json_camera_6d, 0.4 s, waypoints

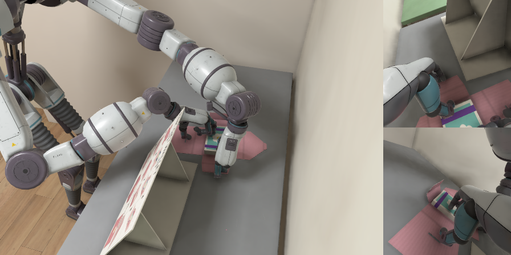R 31 33 1200, 17 70 69, 98 -15 -9, 40, tips 22 17 145, 22 99 146, 8 54 93. L 95 117 1108, -13 37 92, 12 -92 38, 42, tips 22 -17 145, 22 -104 147, 9 -54 93. Base. Camera 886, -2 -72 -69
{"right": {"position": [0.031, 0.033, 1.200], "rotation": [-0.038, -0.695, 0.718, 0.985, -0.149, -0.092], "gripper": 0.040, "thumb": [0.022, 0.017, 0.145], "index": [0.022, 0.099, 0.146], "middle": [0.008, 0.054, 0.093]}, "left": {"position": [0.095, 0.117, 1.108], "rotation": [-0.984, -0.162, -0.070, 0.123, -0.916, 0.382], "gripper": 0.042, "thumb": [0.022, -0.017, 0.145], "index": [0.022, -0.104, 0.147], "middle": [0.009, -0.054, 0.093]}, "base": [0.000, 0.000, 0.000]}

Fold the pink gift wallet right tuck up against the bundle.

{"right": {"position": [0.031, 0.037, 1.203], "rotation": [-0.037, -0.693, 0.720, 0.988, -0.135, -0.080], "gripper": 0.040, "thumb": [0.022, 0.017, 0.145], "index": [0.022, 0.099, 0.146], "middle": [0.009, 0.054, 0.093]}, "left": {"position": [0.097, 0.096, 1.103], "rotation": [-0.985, -0.158, -0.069, 0.122, -0.920, 0.373], "gripper": 0.038, "thumb": [0.022, -0.017, 0.145], "index": [0.022, -0.096, 0.146], "middle": [0.009, -0.054, 0.093]}, "base": [0.000, 0.000, 0.000]}
